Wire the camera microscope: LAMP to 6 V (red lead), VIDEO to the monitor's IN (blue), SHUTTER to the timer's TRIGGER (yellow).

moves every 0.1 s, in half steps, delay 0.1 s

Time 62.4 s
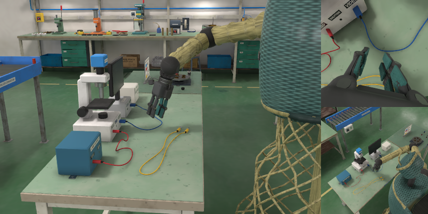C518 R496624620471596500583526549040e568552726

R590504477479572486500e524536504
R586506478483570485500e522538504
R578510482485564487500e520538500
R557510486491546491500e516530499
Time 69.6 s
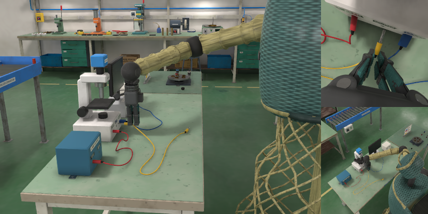C518 R466632612501600500511500599011e544560702

R494512494
R492510495
R490506499
R490502501
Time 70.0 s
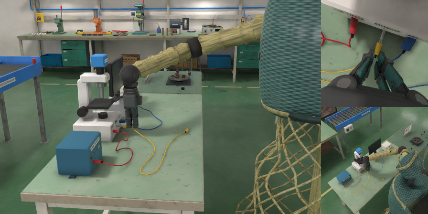C518 R464634612501600500511500599011e543561700

R490500501
R482500501e495504492
R476500502e493504489
R478500502e493504489
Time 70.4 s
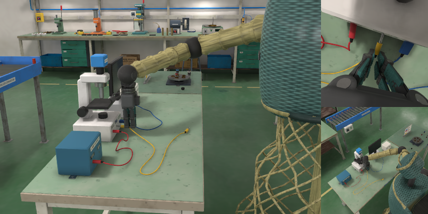C518 R461634612501600500511500599012e542561699

R474500502e493500491
R466500503
R460500505500500506500
R451502506501500510500
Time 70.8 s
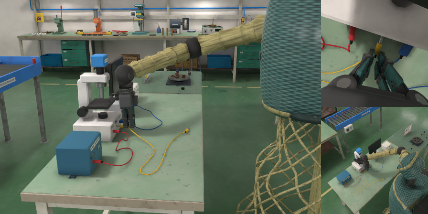C518 R460634612505600500511500599012e541561697

R447500506501500514500
R456500505
R474500504
hold
